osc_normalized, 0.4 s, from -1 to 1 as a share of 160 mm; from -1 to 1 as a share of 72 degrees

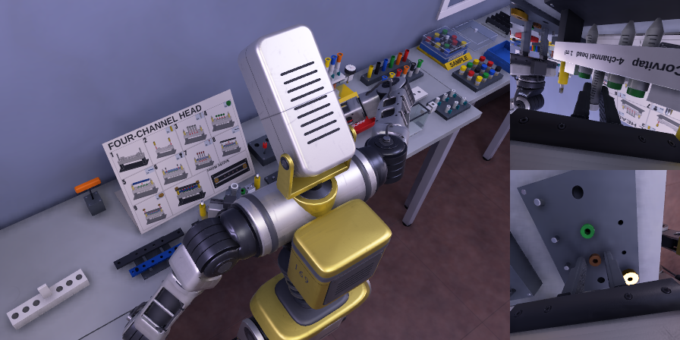R 355 -229 26, 0 0 -100, -100 -2 0, 30. L 348 -4 123, 75 -61 -26, 63 77 0, 14. Base. Camera -383 428 1216, 54 -37 -76, -53 -84 3

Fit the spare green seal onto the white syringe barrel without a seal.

[0.003, -0.036, 0.143, 0.000, 0.000, 0.000, 0.46, 0.000, 0.000, 0.000, 0.000, 0.000, 0.000, 1.00, 0.000, 0.000, 0.000]
